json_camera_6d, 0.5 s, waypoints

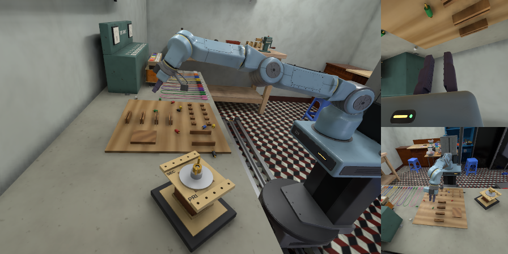R -138 -150 728, -57 66 49, -18 48 -86, 18. Base. Camera 377, 9 -86 -51
{"arm": {"position": [-0.138, -0.150, 0.728], "rotation": [0.802, 0.576, 0.155, -0.181, 0.483, -0.857], "gripper": 0.018}, "base": [0.000, 0.000, 0.000]}

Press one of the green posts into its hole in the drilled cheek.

{"arm": {"position": [-0.138, -0.150, 0.727], "rotation": [0.802, 0.576, 0.156, -0.181, 0.484, -0.856], "gripper": 0.018}, "base": [0.000, -0.018, 0.000]}
